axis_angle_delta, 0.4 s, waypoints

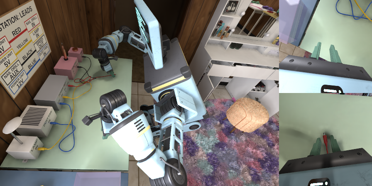R 452 -163 16, -40 -16 -90, -36 93 -1, 30. L 422 393 142, 18 6 -98, 31 -95 0, 30. Base. Camera 349 698 729, -10 -69 -72, -99 1 14

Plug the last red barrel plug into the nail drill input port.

right position: 0.0 0.0 -0.3
left position: 0.0 0.0 0.0
base: 0.0 0.0 0.0
